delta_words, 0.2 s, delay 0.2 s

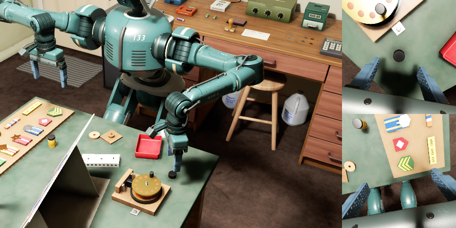R -389 746 1249, 0 100 0, -90 0 43, 110. L 52 853 968, -1 100 0, -25 0 97, 68. Base. Camera 1707, 3 57 82, 100 -5 0

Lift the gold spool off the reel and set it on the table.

L left 41 up 29 near 46 cw 5 open 35 B500500500
